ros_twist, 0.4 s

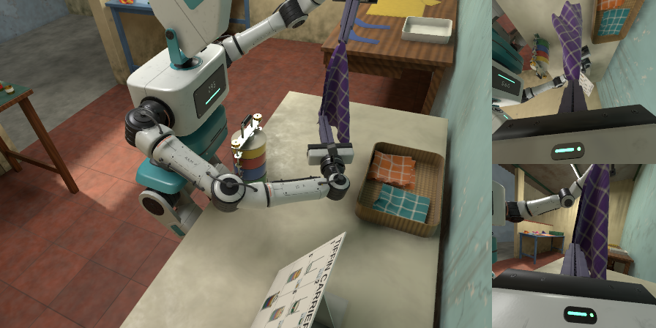R 493 90 210, -38 91 17, 92 39 0, 2. L 513 159 454, -2 -71 -71, 100 -3 1, 2. Base. Camera 661 -837 855, -33 67 -66, 92 39 -6

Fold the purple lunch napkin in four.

right_twist: {linear: {x: 0.001, y: -0.006, z: 0.006}, angular: {x: -0.05, y: -0.01, z: -0.02}}
right_gripper: {position: 0.000}
left_twist: {linear: {x: 0.000, y: 0.000, z: 0.000}, angular: {x: 0.00, y: 0.00, z: 0.00}}
left_gripper: {position: 0.000}
cmd_vel: {linear: {x: 0.000, y: 0.000}, angular: {z: 0.000}}
